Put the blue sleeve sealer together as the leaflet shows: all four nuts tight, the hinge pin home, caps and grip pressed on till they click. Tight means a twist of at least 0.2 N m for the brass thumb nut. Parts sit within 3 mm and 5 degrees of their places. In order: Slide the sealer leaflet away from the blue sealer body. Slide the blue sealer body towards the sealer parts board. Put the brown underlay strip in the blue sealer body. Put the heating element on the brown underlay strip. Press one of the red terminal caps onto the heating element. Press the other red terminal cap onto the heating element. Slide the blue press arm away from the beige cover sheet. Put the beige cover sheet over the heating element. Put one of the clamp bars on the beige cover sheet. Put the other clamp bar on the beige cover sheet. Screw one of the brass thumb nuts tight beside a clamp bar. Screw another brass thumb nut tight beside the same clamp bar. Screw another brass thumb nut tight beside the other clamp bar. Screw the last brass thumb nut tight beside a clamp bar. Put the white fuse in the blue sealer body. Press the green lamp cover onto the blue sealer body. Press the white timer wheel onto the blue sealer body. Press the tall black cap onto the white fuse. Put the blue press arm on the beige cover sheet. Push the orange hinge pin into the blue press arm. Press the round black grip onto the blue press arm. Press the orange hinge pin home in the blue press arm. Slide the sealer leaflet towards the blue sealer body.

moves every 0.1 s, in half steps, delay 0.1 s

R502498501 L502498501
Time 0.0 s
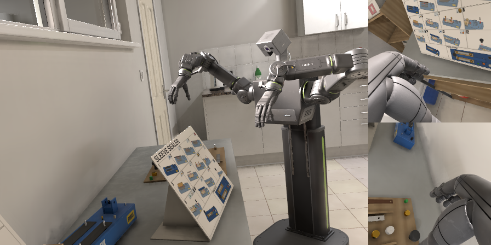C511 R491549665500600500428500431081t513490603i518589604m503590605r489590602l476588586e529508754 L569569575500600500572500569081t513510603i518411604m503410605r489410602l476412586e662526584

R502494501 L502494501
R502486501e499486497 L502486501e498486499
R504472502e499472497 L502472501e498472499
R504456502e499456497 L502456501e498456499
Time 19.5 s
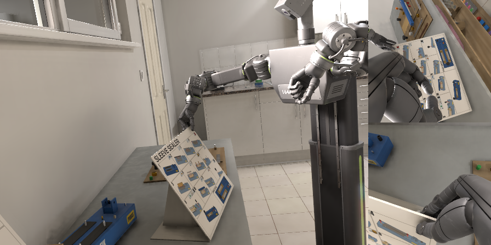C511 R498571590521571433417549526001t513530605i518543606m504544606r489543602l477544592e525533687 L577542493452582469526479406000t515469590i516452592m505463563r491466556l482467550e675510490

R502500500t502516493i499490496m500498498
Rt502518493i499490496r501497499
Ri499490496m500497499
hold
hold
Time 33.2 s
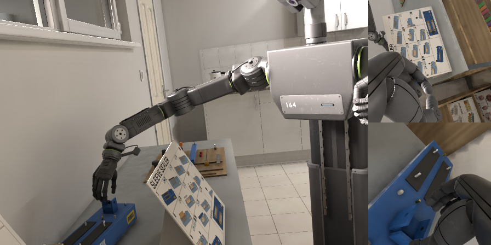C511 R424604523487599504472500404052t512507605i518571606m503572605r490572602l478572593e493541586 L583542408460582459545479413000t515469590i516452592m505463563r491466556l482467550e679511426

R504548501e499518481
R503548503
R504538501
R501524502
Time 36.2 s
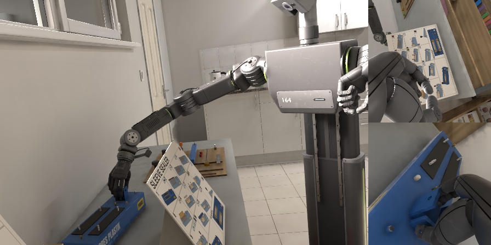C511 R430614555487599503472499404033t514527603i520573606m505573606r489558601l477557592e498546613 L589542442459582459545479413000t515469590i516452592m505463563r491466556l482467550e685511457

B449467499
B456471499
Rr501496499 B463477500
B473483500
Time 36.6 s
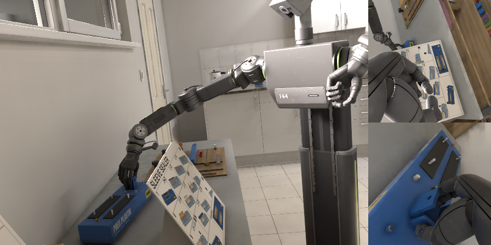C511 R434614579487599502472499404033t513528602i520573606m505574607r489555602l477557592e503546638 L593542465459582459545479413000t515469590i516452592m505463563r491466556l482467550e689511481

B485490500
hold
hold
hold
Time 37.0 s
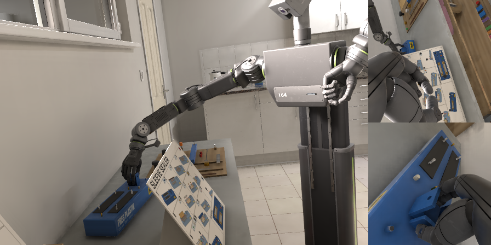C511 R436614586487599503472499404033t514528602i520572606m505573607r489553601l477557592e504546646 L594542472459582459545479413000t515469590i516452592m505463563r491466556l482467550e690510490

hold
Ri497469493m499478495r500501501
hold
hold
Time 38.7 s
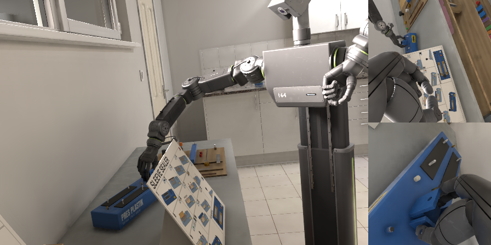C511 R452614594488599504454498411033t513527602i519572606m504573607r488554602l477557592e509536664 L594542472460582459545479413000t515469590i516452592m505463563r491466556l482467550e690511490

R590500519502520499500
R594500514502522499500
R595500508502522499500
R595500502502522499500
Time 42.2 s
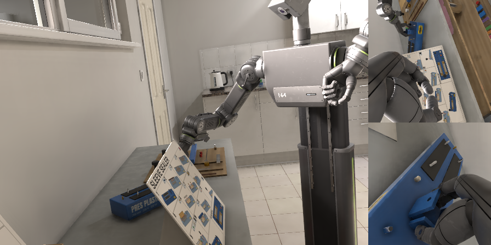C511 R482614596491599508427499431033t513526603i519571606m504571607r488554602l477557592e543575672 L594542472460582459545479413000t515469590i516452592m505463563r491466556l482467550e690511490

R534498497502506501500e545542467
R551498497502512501500
R564498495502514501500
R576498494502516499500i498468492r502499500
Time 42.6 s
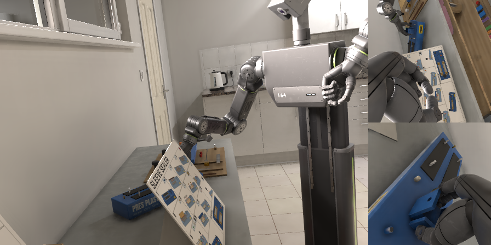C511 R486614595491599509424499436033t512526603i519571606m503572607r488555602l477557592e553584665 L593542472460582459545479413000t515469590i516452592m505463563r491466556l482467550e690511490

R585498493502516499500
R590498492502516499500
R586498491502516501500
R575498492502514501500r501501500
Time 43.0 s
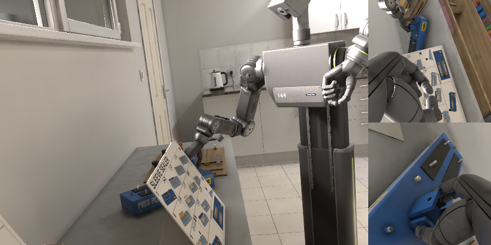C511 R498614594493599510417499444033t513526603i519572606m503572607r488554602l477557592e562588663 L594542472460582459545479413000t515469590i516452592m505463563r491466556l482467550e690511490

R564498493502510499500e537506494
R556496493500508500500e578524451
R558498493502506499500r502499499e627536403
R564498493502508499500e637532395
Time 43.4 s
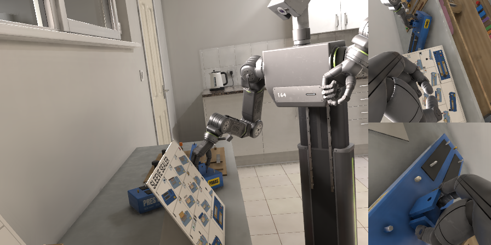C511 R506614593493599510413499451033t513526603i518572606m503572607r488555602l477557592e571590661 L593542472460582459545479413000t515469590i516452592m505463563r491466556l482467550e690510490

R568498494504508499500e605512430
R559498496502508501500r502498499
R546498498
hold
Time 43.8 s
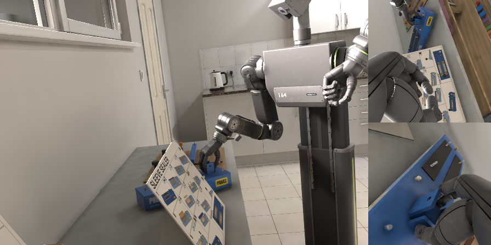C511 R515614592494599510410499457033t514526603i519572606m503572607r489553601l477557592e590594647 L594542472460582459545479413000t515469590i516452592m505463563r491466556l482467550e690511490

hold
hold
hold
hold
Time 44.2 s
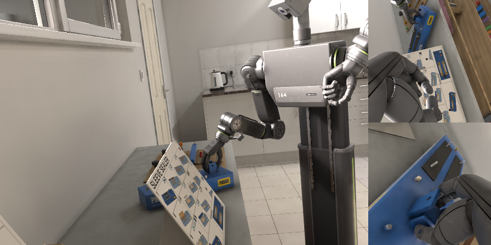C511 R517614592494599510410499457033t514526603i519571606m503571607r489553601l477557592e593593647 L594542472460582459545479413000t515469590i516452592m505463563r491466556l482467550e690511490

R502498494t501517494i499481498m500487498r501499500e500504479
R497498489t500502500i500498500m500499500r500499500e501508465
R497498489502498501500t500499500i500501500m500501500r500501500l500501500e501508467
Ri500503500m500503500r500503500l500502500e497504481
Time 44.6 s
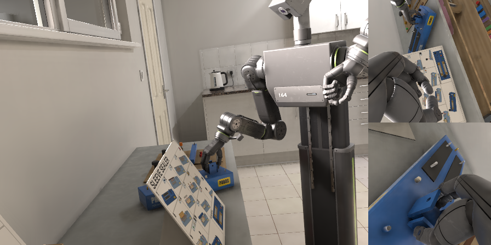C511 R516613592495599511410500457035t514524604i519571606m503571607r488552601l477557592e593594645 L594542472459582459545479413000t515469590i516452592m505463563r491466556l482467550e690511490

R498498491502498501500t500500499i500503500m500503500r500504500l500503500
Rt500500499i500503500m500504500r500505500l500504500
R500492494505498505500t500489500i500508500m500507499r501514501l500512500e503500488
R502484494508498508500t500481501i499509500r501520501l500514500e512500480
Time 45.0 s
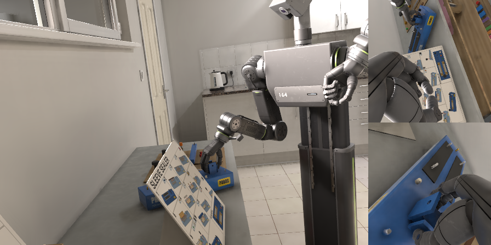C511 R516613591495599512410500457042t513520603i519575606m503575607r487555601l477560592e593595642 L594542472459582459545479413000t515469590i516452592m505463563r491466556l482467550e690510489

R504474495515500514500t500480501i499506500m500502499r502520501l500514500e518500472
R505466495519500520500t499490500i499500499m500498499r502518499e518500472
R505460497524500525500t499498500i500497499m500496499r503510499e517500476
R504456499525500528500i500496499r501500500e514498481
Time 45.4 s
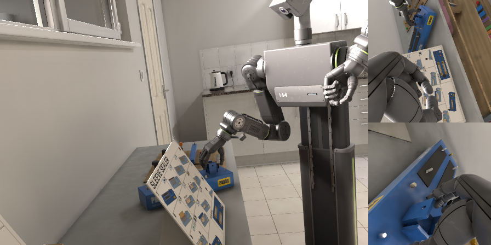C511 R516609590486597520410496457065t513502604i518581606m503578606r489578602l476576591e595595638 L595542471459582459545479413000t515469590i516452592m505463563r491466556l482467550e690510489

R502458501524500525500i500497500m500498500r500496501e510498486
R502464501521500522500t500501500i500496500r499495501e505500489
R502472501516500517500i500496500
R502480501513500514500
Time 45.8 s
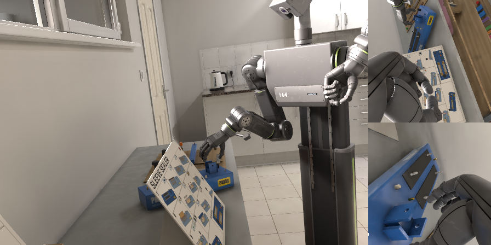C511 R516602590472590533411488456060t512504604i518576605m503575605r489576602l477576591e597594635 L595542472459582459545479413000t515469590i516452592m505463563r491466556l482467550e690510489

Ri500499500
hold
hold
hold
hold
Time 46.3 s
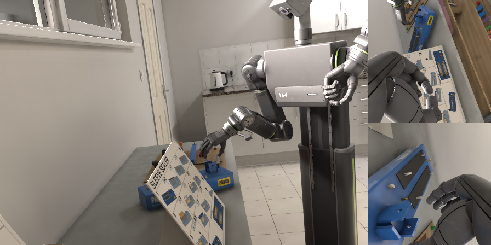C511 R516600590467587537412486456058t513504604i518575605m503575605r489576602l477576591e598594635 L594542472459582459545479413000t515469590i516452592m505463563r491466556l482467550e690511489

R499500504
R496500505
R496502505
hold
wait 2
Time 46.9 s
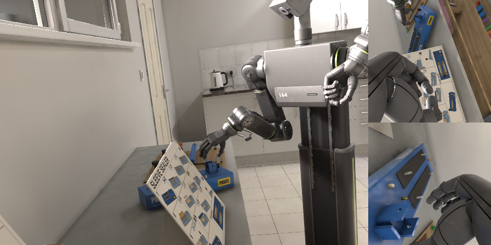C511 R516600591468587537412486456058t513504604i518575605m503575605r489576602l477576591e597594635 L594542472459582459545479413000t515469590i516452592m505463563r491466556l482467550e690511489

R492498500499496498500t500498500i500502500m500502500r500502500l500502499
R483498495497490497500t500492500i500508500m500508500r500507500l500507497
R465498490495480495500t500487500i500510501m500513500r500510500l500511495
R454498485494472492500t500487499i500512499m500512500r500512500
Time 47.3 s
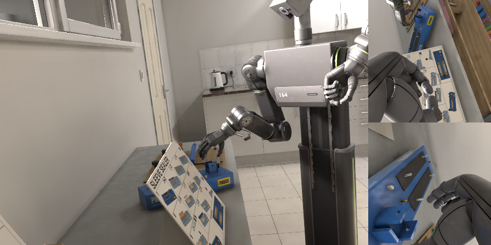C511 R514600590467588535413487453067t512500604i518580605m503580606r489580603l477580590e596595635 L595542472459582459545479413000t515469590i516452592m505463563r491466556l482467550e690511489

R441498481493466490500l500506497e427514500
R432496477489462487500e423512493
R428496476489460489500e420510488
R426494475487458488500e415506493
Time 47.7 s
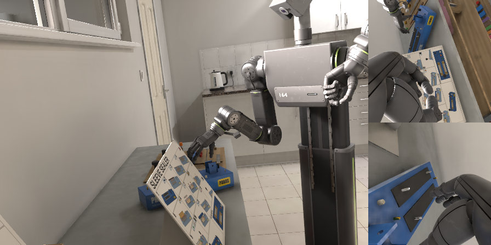C511 R504600586468591525423490437081t512489603i518589604m503589606r489590603l476588586e584597635 L594542472459582459545479413000t515469590i516452592m505463563r491466556l482467550e690511489

R432494477488462490500e377490553
R437494480490466491500e366476579
R440498483491466489500e372468579
R436498482489464487500e383460561
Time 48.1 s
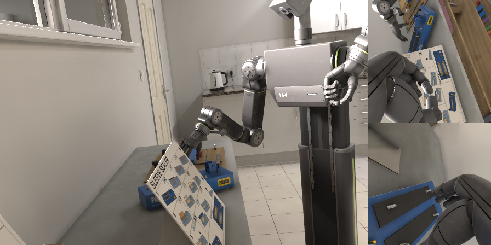C511 R492599581469594512439490421081t512489603i518589604m503589606r489590603l476588586e565596641 L594542471459582459545479413000t515469590i516452592m505463563r491466556l482467550e690510489

R432496477489460487500e381448556
R428496474489458489500e377434555
R428498476489460489500e388430544
R431498481489464489500
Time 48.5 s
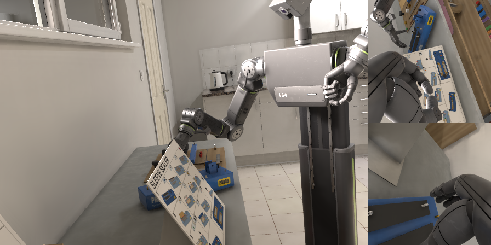C511 R481599576475597501459490410081t512489603i518589604m503589606r489590603l476588586e544588650 L594542472459582459545479413000t515469590i516452592m505463563r491466556l482467550e690511489

R440496483489468489500
R456496486490476491500
R472498490493482494500
R485498496
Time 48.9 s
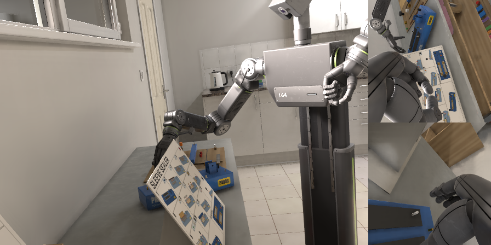C511 R471599572482598491475487404081t512489603i518589604m503589606r489590603l476588586e531580652 L594542472459582459545479413000t515469590i516452592m505463563r491466556l482467550e690511490

hold
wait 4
R502498501
R504498501
hold
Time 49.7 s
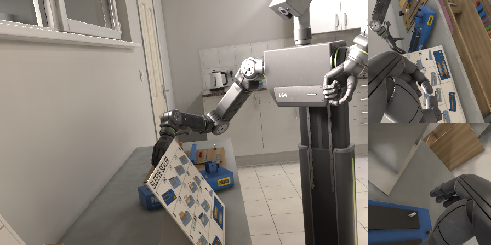C511 R470599572483598490477486404081t512489603i518589604m503589606r489590603l476588586e529579651 L594542472459582459545479413000t515469590i516452592m505463563r491466556l482467550e690511490

hold
hold
Re491488510
R500498500e472460534
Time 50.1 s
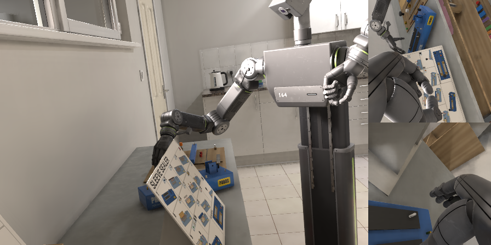C511 R470599572483598490477486404081t512489603i518589604m503589606r489590603l476588586e529579651 L594542472459582459545479413000t515469590i516452592m505463563r491466556l482467550e690511490

Re453428556
Re444406561
Re443396555
Re447394541
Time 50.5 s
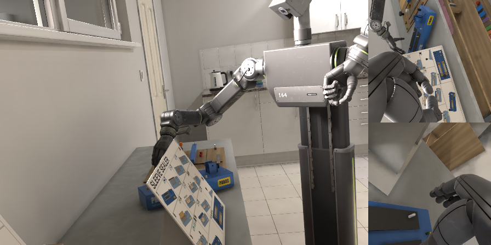C511 R470599571483598490477486404081t512489603i518589604m503589606r489590603l476588586e523569658 L594542472459582459545479413000t515469590i516452592m505463563r491466556l482467550e690511490

Re453398528
Re458404517
Re464414509
Re472428503
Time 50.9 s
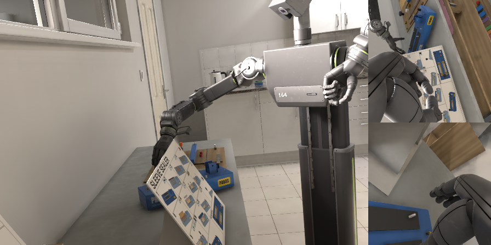C511 R470599571483598490477486404081t512489603i518589604m503589606r489590603l476588586e514551664 L594542472459582459545479413000t515469590i516452592m505463563r491466556l482467550e690510490

Re478440498
Re481450495
Re485462494
R501498502
